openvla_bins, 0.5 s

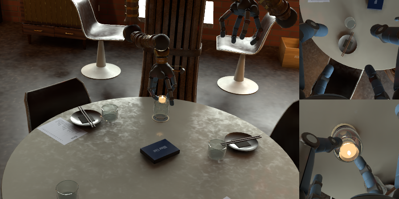R 65 -16 2125, 2 95 31, -93 14 -35, 42, tips 0 -32 179, 116 0 177, 0 30 179, -116 0 177. L 393 -276 1836, -24 97 0, -97 -24 -6, 116, tips 0 68 179, 68 0 179, 0 -67 179, -67 0 179. Camera 1852, 5 -88 -48

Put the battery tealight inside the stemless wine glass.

128 123 125 128 128 128 66 128 120 130 130 128 127 128 137 130 126 128 127 128 128 128 128 128 128 152 128 128 128 128 128 128 128 128 128 128 128 128
